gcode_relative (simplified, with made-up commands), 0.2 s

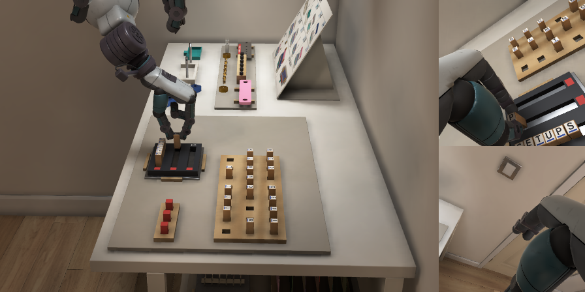R 669 -182 523, 0 0 -100, 100 0 0, 119, tips 21 -14 152, 30 130 154, 6 130 155. L 580 355 77, 0 2 -100, -97 -25 0, 1, tips 21 -42 153, 24 -72 155, 9 -55 79. Camera 984 -1036 768, -19 87 -45, 98 21 -1

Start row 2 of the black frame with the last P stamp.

T2 G91 G1 X0.0 Y0.3 Z-3.6 A0.0 B0.0 C0.0 S0.0
